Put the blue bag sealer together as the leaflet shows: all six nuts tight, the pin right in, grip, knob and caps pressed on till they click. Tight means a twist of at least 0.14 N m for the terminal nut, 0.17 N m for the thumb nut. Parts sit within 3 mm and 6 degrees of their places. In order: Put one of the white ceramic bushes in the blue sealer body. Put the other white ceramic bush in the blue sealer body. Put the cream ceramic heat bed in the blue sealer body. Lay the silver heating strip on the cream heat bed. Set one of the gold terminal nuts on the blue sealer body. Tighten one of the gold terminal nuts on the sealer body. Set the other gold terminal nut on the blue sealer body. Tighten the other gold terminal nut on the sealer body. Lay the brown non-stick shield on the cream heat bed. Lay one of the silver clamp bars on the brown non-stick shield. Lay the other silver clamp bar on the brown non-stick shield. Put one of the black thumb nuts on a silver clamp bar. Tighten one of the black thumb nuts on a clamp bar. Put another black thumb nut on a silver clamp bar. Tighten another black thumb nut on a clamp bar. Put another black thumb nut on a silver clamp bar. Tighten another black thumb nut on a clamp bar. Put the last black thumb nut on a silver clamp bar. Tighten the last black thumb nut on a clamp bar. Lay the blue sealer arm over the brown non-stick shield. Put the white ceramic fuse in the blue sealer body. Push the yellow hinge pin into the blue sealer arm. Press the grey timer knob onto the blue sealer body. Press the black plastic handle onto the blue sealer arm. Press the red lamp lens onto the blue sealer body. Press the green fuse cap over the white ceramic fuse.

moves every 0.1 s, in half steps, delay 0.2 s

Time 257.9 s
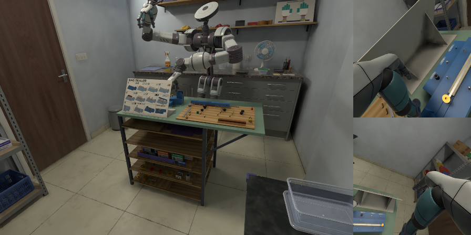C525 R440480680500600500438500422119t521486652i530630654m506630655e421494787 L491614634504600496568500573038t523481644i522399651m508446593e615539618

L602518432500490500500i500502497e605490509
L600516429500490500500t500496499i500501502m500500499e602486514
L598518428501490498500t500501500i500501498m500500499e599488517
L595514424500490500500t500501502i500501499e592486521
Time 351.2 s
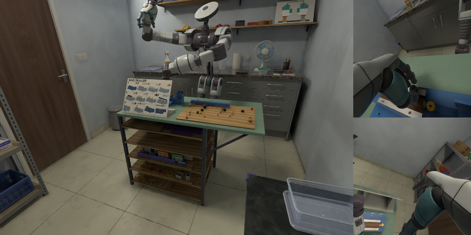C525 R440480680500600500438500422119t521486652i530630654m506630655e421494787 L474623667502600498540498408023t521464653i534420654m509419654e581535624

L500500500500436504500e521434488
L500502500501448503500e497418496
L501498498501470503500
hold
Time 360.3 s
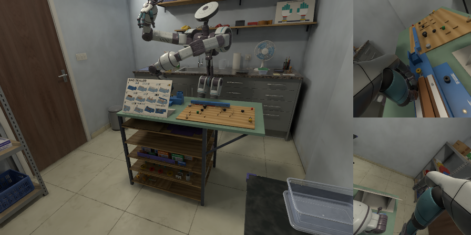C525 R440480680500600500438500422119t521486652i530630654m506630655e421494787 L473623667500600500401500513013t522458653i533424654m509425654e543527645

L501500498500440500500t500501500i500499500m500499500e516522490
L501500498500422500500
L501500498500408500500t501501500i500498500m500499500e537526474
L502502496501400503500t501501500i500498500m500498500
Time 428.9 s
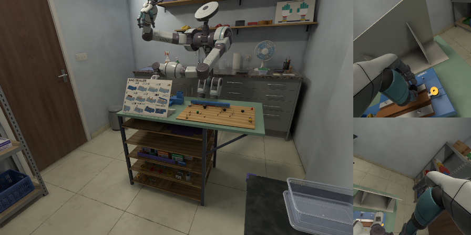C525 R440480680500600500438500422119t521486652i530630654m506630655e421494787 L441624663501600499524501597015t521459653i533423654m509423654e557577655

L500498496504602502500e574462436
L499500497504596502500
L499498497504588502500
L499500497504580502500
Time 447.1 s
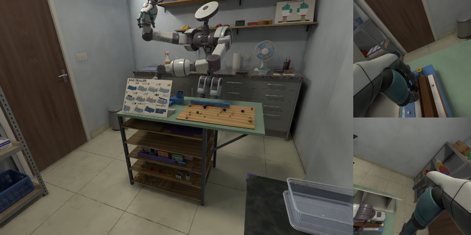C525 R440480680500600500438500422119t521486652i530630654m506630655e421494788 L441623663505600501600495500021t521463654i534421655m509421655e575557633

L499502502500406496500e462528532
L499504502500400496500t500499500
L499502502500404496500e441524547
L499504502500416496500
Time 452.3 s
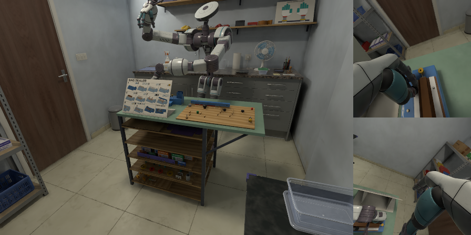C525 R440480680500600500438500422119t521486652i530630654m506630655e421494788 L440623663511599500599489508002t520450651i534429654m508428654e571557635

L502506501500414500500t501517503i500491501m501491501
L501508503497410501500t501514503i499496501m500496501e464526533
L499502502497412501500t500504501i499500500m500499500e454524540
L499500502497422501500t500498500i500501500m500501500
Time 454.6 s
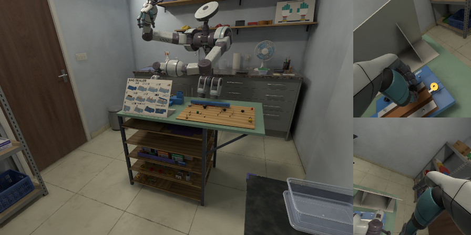C525 R440480680500600500438500422119t521486652i530630654m506630655e421494788 L441624663504600509537490592018t522462654i534424655m509422655e559567648

Lt502476492i498510496m499511495
hold
L500500500500506500500i498511496e504492493
L502502501500520500500e512488484
L502502501501542498500m499511496
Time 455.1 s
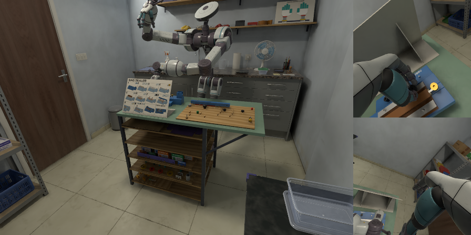C525 R440480680500600500438500422119t521486652i530630654m506630655e421494788 L441625663504599509538490592014t521459653i534425655m509423654e559568648

L500502500503566499500t503477492i498512496
L500500500502584501500t503474491i498514495m499513495e547478459
L500500500502594501500t503471489i498515494m500514494
L500502500502592501500t502470489
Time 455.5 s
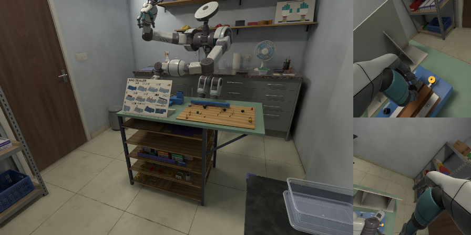C525 R440480680500600500438500422119t521486652i530630654m506630655e421494788 L441625663508599507568489572014t522459653i534425655m508424654e563565643

L500502500502582501500e528474476
L500502500504558502500
L500502500504528502500
hold
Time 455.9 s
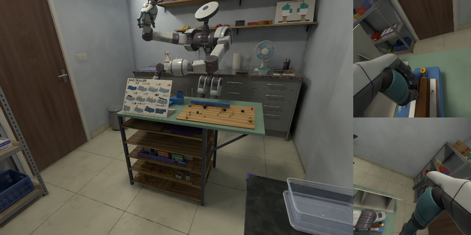C525 R440480680500600500438500422119t521486652i530630654m506630655e421494787 L441624663511599500598489519012t523458653i535427654m509424654e570559636

hold
hold
L498502499500522500500
L497502501500548500500
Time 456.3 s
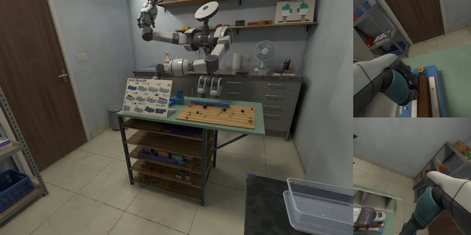C525 R440480680500600500438500422119t521486652i530630654m506630655e421494788 L441624663511599501599489512012t523458653i535427654m509424654e571558635

L497502501502564501500
L499502502502570501500
L499502502503570499500
L501502503503566499500t498472488
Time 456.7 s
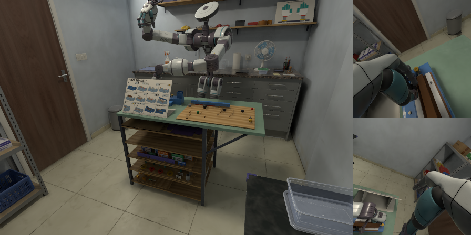C525 R440480680500600500438500422119t521486652i530630654m506630655e421494788 L441624663510599497597489477012t524458653i535427654m509425654e571556635

L502504505503544499500
hold
L504504506t492473489i498516495m499510494
hold
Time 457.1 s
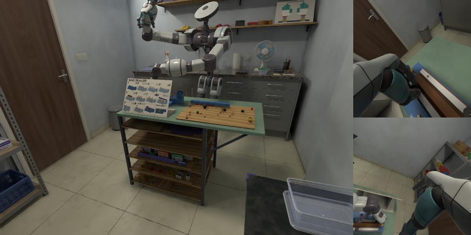C525 R440480680500600500438500422119t521486652i530630654m506630655e421494788 L441624662509599494582489443011t529457652i533424654m509427654e567556637

L500500500500500500500t490474490
hold
hold
Lt490476490m500512493
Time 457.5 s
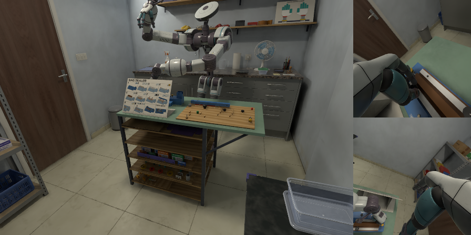C525 R440480680500600500438500422119t521486652i530630654m506630655e421494788 L441624662509599494582489444010t528456652i533423655m508426655e566556637

Lt500478491
Lt504479491i497515495m500512494
hold
L501502498500500500500
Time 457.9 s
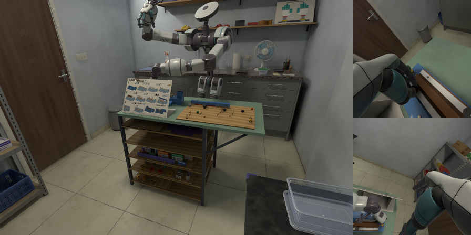C525 R440480681500600500438500422119t521486652i530630654m506630655e421494788 L441623663509599494582489443002t521449650i534427654m509427654e566556637

hold
L501502498
hold
L500500500
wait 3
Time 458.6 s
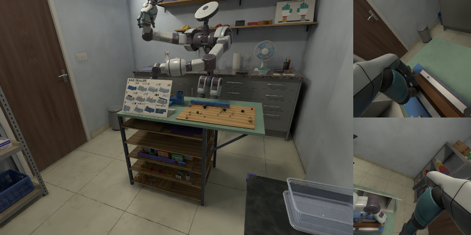C525 R440480680500600500438500422119t521486652i530630654m506630655e421494788 L440623663509599494582489443001t521450651i534428654m509428654e566556637

hold
Lt503485494i498509496m500508496
Lt502501500i499500499m500499499
Lt501512502i500493500m500493500
Lt500515503i500492501m500491501
Lt500516503i500492501
Lt500508501i500497501m500498501
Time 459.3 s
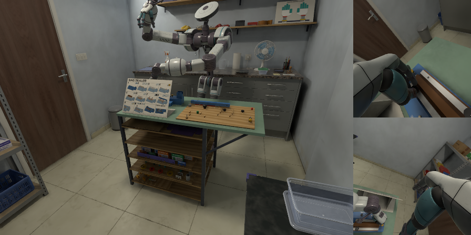C525 R440480680500600500438500422119t521486652i530630654m506630655e421494788 L440623663509599494582489443011t522455652i534424654m509424653e566556637

Lt500501500
L500500500
hold
Lt500499500
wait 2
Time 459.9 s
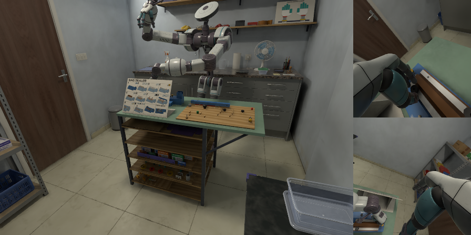C525 R440480680500600500438500422119t521486652i530630654m506630655e421494788 L440623663509599494582489443025t521465653i534419655m509420655e566556637

L503506504500486500500
L505508504500468500500
L505506503500446500500e527516491
L503504499500432500500i500499500
L501504498499424502500
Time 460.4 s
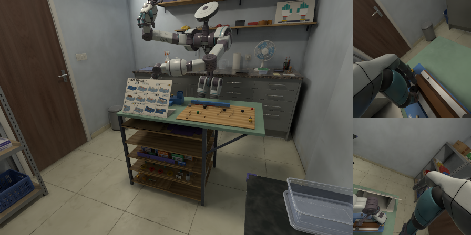C525 R440480680500600500438500422119t521486652i530630654m506630655e421494788 L441623663509599495587489453024t521464653i534421655m509420655e568556636

L497502496497422501500
L499502497497420501500
L500498500497416501500e490520515
L502498501497412501500
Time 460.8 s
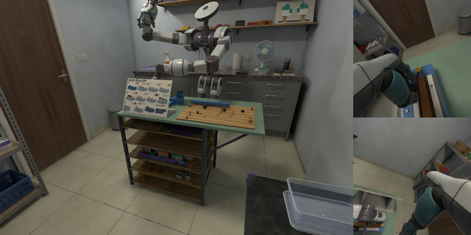C525 R440480680500600500438500422119t521486652i530630654m506630655e421494787 L441624663511599501599489504024t521464653i534420655m509420655e572559636

L502498501497404501500e463524535
L501504503498398499500
L499502502496396498500e438528554
L501504503496400498500
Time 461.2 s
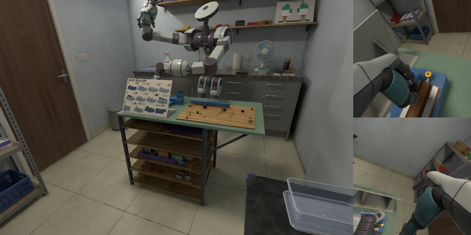C525 R440480680500600500438500422119t521486652i530630654m506630655e421494788 L442624664508599508577489563025t521464653i534420655m509419655e568565640

L499502502496412498500e436520558
L499502502497432496500
L500500500497462496500i499501500
L502500501
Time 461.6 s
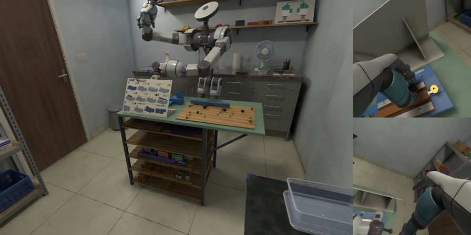C525 R440480680500600500438500422119t521486652i530630654m506630655e421494787 L441625664501599512516488598025t521464653i534419655m509419655e556571652

Li499502499m501501499
L500500500498500499500
Lt500497500m500503500
Lt500494500i501500500m500504501
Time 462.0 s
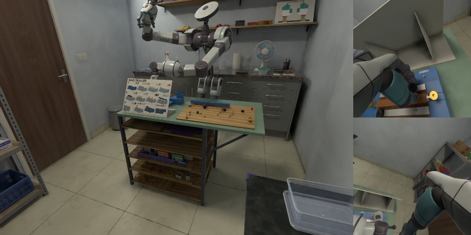C525 R440480680500600500438500422119t521486652i530630654m506630655e421494788 L441625664500599511499489599025t521464653i533419655m509420654e552572656

Lm500499500
Lt500495500
Lt500495500
Lt500493498i499504499m499507499
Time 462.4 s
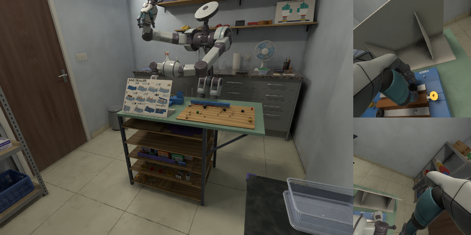C525 R440480680500600500438500422119t521486652i530630654m506630655e421494788 L441625664500599510499490599019t522460654i534419655m509421655e552572656

Lt502482493i498510497m499513496
Lt503472488i497516495m499517494
L500500500500504500500t503471488
L501502498500514500500
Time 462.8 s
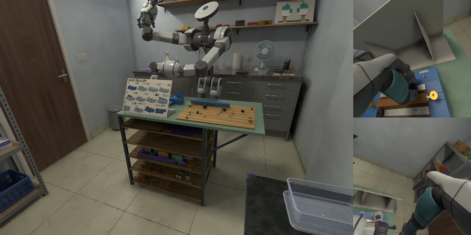C525 R440480680500600500438500422119t521486652i530630654m506630655e421494788 L441625664500599511499489599016t522457653i534420654m509422654e552572656

L499502497500526500500i498515496
L499502497500544500500
L499504497500560500500e542482456
L497504496502576501500
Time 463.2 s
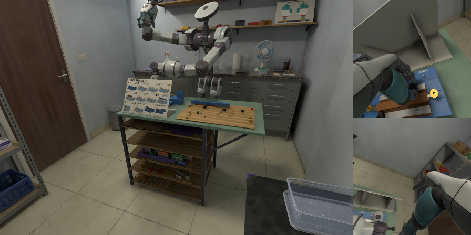C525 R440480680500600500438500422119t521486652i530630654m506630655e421494788 L441625664501599510509490599014t522456653i534421654m509424654e554571654

L496502498502586501500
L496502498502590501500e552474452
L496502500502588501500t498472488i497515495m500510495
L495504502502578501500
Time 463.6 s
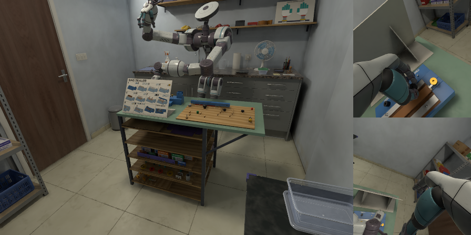C525 R441480680500600500438500422119t521486652i530630654m506630655e421494787 L442625663507599508557490581012t525456653i534421655m508426654e563567644

L496504503504560502500
L496502503504532502500t495472488m500509496
L496502505502512501500
hold
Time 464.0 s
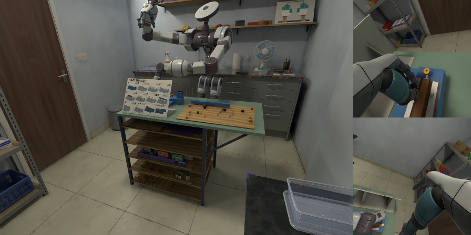C525 R440480680500600500438500422119t521486652i530630654m506630655e421494787 L442625663510599503591489539012t527456653i533420655m508427653e571562638

hold
L496502505502520501500e501488494
L496502505500540500500t495472489i498515495
L496502505500552500500
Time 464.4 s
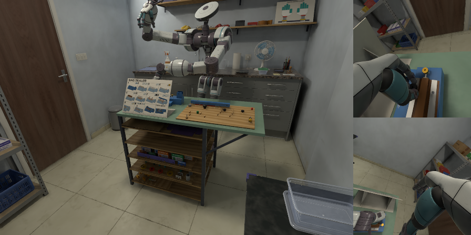C525 R440480680500600500438500422119t521486652i530630654m506630655e421494788 L442625663510599503593489535012t525456653i533421654m508426654e571562637

L496504505502552501500
L497504505502534501500
L497502505502514501500
hold
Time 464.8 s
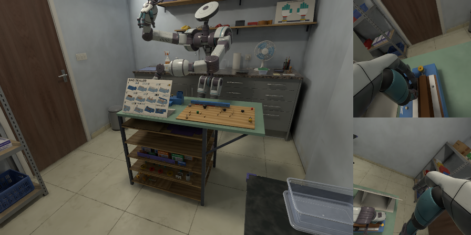C525 R440480680500600500438500422119t521486652i530630654m506630655e421494787 L442625663511599499599489503013t523457653i534422654m508426654e572559635

hold
L499500502500500500500
hold
hold
hold
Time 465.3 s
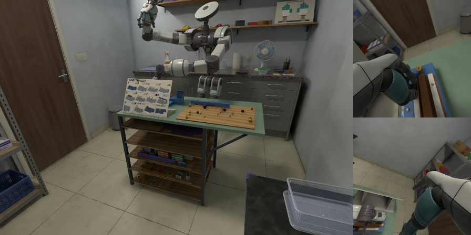C525 R440480680500600500438500422119t521486652i530630654m506630655e421494788 L442625662510599499599490498012t522457653i534421654m508426654e572559635

L500500500500500500500
hold
Lt496472488m500509496
hold
L500500500500500500500
hold
Lt498474489
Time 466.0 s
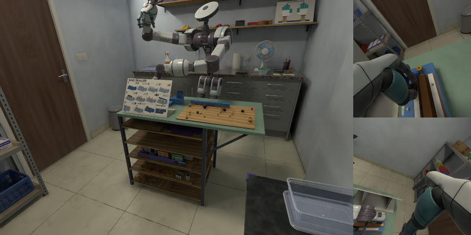C525 R440480680500600500438500422119t521486652i530630654m506630655e421494788 L442624662511599499599489499012t520455652i534421654m508426654e572558635

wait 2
Lt499485495i499509498m500506498
Lt500499500i500501500m500501500
Lt500501500i500499500m500499500
hold
Lt499500499i499500499m500499499
Li500499500m500499500
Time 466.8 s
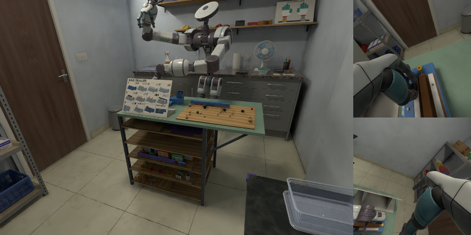C525 R440480680500600500438500422119t521486652i530630654m506630655e421494788 L442624662511599499599489499016t521458653i534419655m508424655e572558635

Lt499502500i500497500m500497500
Lt499502500m500496500
hold
Li500501500m500499500
Lt500503500i500502500
Lt501503501i499503500
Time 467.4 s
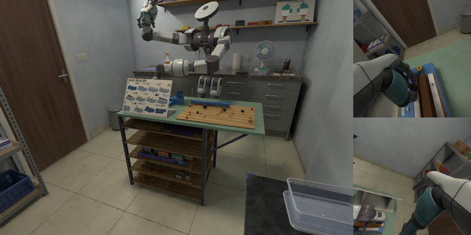C525 R440480680500600500438500422119t521486652i530630654m506630655e421494788 L442624662511599499599489499022t520460652i534416655m508420654e572558635

Lt501503501m501500500
Li500502500
Li500502500
L499500502500494500500i500502500
L497502505502478501500i500502500
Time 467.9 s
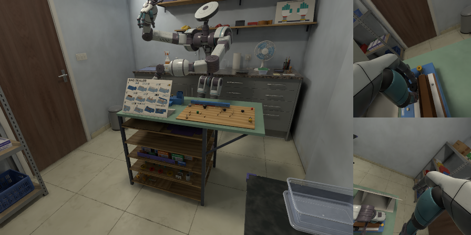C525 R440480680500600500438500422119t521486652i530630654m506630655e421494788 L442624662511599499599489499024t521463653i534418655m509420654e572558635

L496502507502456501500
L497500505500434500500
L496496503498416499500e476518522
L499496502498404499500t501501500
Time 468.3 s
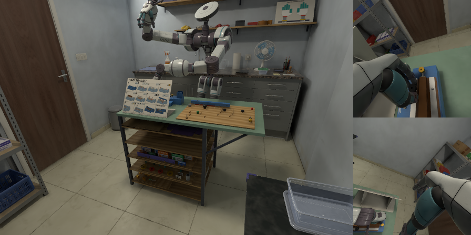C525 R440480680500600500438500422119t521486652i530630654m506630655e421494787 L441625663510599504595489528023t520463653i534420655m509420654e571562637

L500496504498396499500e448526543
L500502504496392498500i500499500
L501500503496396498500e432526560
L501502503496410498500m500501500
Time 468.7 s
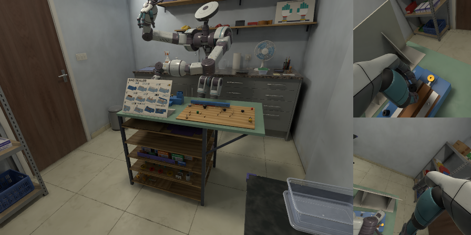C525 R440480680500600500438500422119t521486652i530630654m506630655e421494788 L441624664506599510559488580024t521464653i534420655m509419654e566566642

L499500502496432498500
L500502504497464496500
Li500501500
Lm500502500
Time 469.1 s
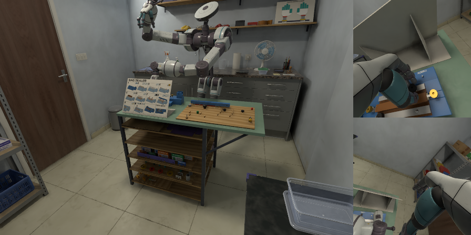C525 R440480680500600500438500422119t521486652i530630654m506630655e421494788 L441624664500599512505489599025t521464653i534419655m509419655e554571654

L500502500498500499500
hold
Li499501499m500502499
Lt500497500
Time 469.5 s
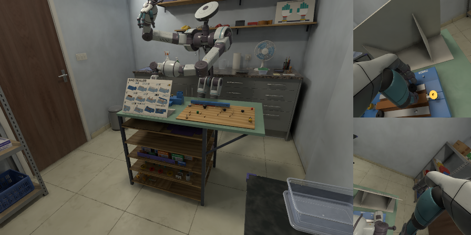C525 R440480680500600500438500422119t521486652i530630654m506630655e421494788 L441625664500599510503490599024t521464653i534420655m509419655e552572655

Lt500495500i500501500m500501500
Li500499500
Lt500496500
Lt500496500
Lt500496500
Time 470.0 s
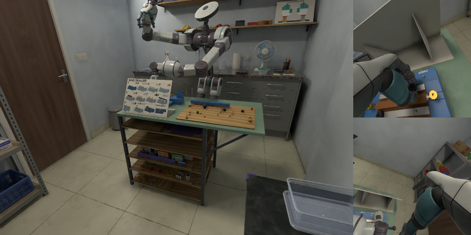C525 R440480680500600500438500422119t521486652i530630654m506630655e421494788 L441625664500599510503490599020t521460653i534420655m509419655e552572655

Lt500499500
Lt501492497i500504499m500506498
Lt502481493i499510497m499512495
Lt503471488i498515496m499517493
L500500500500504500500t502477491i498511497m499514494
L500502500500516500500t502482494i499508498m499511496
L499502497500530500500e521488475
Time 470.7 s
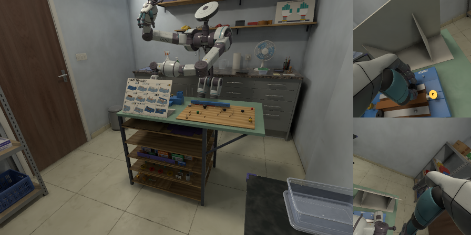C525 R440480680500600500438500422119t521486652i530630654m506630655e421494788 L441625664501599510503490599014t522455652i534421654m509421654e552572655

L500504496500548500500t502480493i499509498m500512496
L500504496502564501500t501477491i498510497m500512495
L499504497502578501500t500474489i498511496m500513494e552480450
L496502498502588501500t498472488i498512496
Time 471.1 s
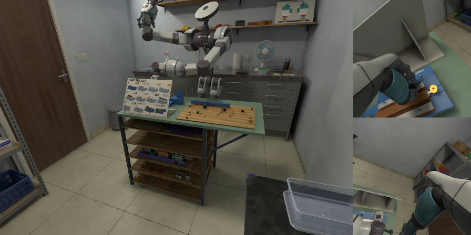C525 R440480680500600500438500422119t521486652i530630654m506630655e421494788 L441625664504600509530490595013t525456653i534422654m508422654e556569651

L496502498502592501500
L495502497502590501500t495473489m501511495e545474462
L496502500504578502500
L495502502504560502500
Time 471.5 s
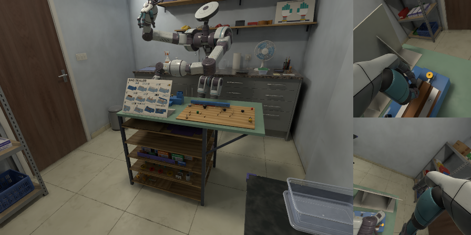C525 R441480680500600500438500422119t521486652i530630654m506630655e421494787 L442625663509599505580489559011t528455652i534421654m507424653e566565641

L494504504502532501500t491473489m500509496
hold
L496504500501502503500
Lt490473489i499509497m501511496
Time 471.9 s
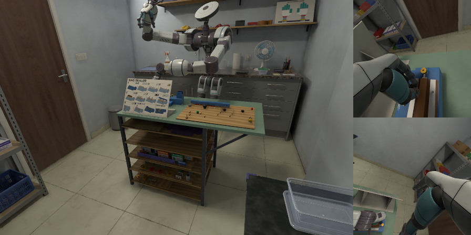C525 R440480680500600500438500422119t521486652i530630654m506630655e421494788 L441624664511599502595489529011t529455652i533424653m508424653e571561637

hold
L496504500500508500500
L496504500500524500500t490473488i498508497
L495504502500540500500e502484492
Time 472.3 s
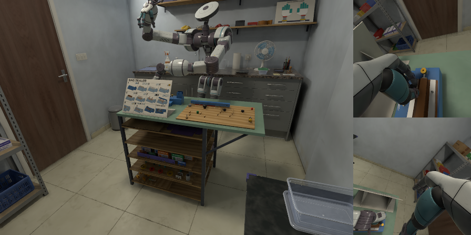C525 R440480680500600500438500422119t521486652i530630654m506630655e421494788 L441624664510599503595490528011t527455653i534424653m508423654e571561637

L495506502502548501500t489473488
L496506503502544501500
L496506503502526501500t487474488i499510497
Lt488476489i499508497
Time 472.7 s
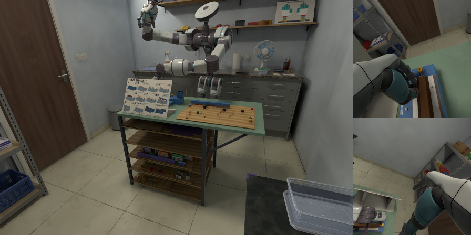C525 R441480680500600500438500422119t521486652i530630654m506630655e421494787 L442624663511599500599489501010t528454652i533423653m508423654e572558635

Lt503479491i499506498m500514493
hold
L498512499500496500500t503480492i499504499m500514494
L498510499500478500500t501491497i500499501m500508496
